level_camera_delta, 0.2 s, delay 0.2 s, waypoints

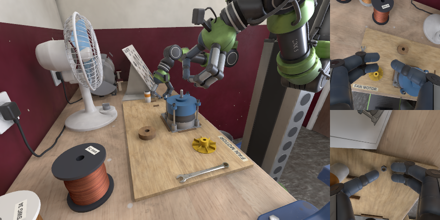R -25 308 779, -1 100 0, 82 1 58, 20, tips 0 -19 129, 12 19 131, -12 18 131. L 52 104 362, -55 82 -16, -41 -10 90, 20, tips 0 19 130, 12 -18 130, -12 -18 131. Base. Camera 322, -2 44 90, 100 3 0

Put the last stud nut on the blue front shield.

R500501500500500499492t500505500i500495499m500496500 L500500500501499499501t500499500i500500500m500500500 B500500500
